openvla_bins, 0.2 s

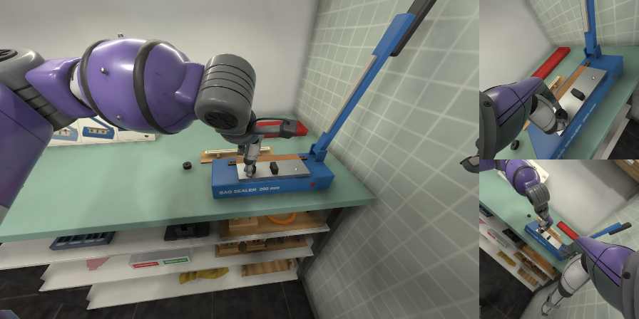R 217 33 85, 0 80 60, -26 -58 77, 96, tips 15 -12 123, 21 106 124, 4 106 125, -13 107 122. L 29 19 394, 1 80 60, -28 57 -77, 9, tips 14 -29 124, 15 -64 125, 7 -44 67, -10 -41 59. Base. Head 22 37. Camera 339, 0 -80 -61

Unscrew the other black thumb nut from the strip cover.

128 128 128 128 128 128 255 128 128 128 128 128 128 128 128 128 128 128 128 128 128 128 130 61 76 0 128 128 128 128 128 128 128 128 127 128 128 128 128 128 128 128 128
